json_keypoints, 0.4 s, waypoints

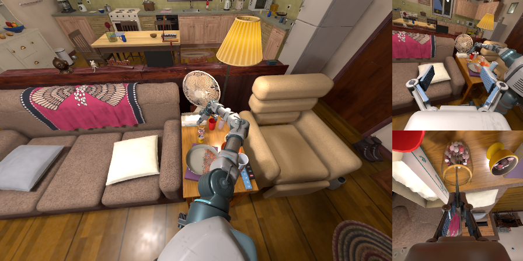R 269 -791 122, 46 11 -88, -22 97 1, 8. L 476 194 531, 6 -100 -7, -98 -7 17, 96. Base. Head -72 50. Camera 61 -76 915, 19 -61 -77, -95 -31 0
{"right": {"points": [213.8, -804.1, 228.0, 271.6, -804.4, 121.9, 265.4, -777.4, 122.1]}, "left": {"points": [469.2, 313.2, 539.6, 419.1, 189.7, 540.9, 533.2, 197.7, 521.6]}, "base": [0.0, 0.0, 0.000], "head": [-1.259, 0.874]}

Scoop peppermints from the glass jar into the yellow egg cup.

{"right": {"points": [247.3, -795.8, 243.9, 278.5, -798.5, 127.7, 274.1, -779.0, 127.7]}, "left": {"points": [469.1, 312.9, 539.6, 419.0, 189.4, 541.0, 533.2, 197.4, 521.8]}, "base": [0.1, 0.2, 0.000], "head": [-1.257, 0.874]}
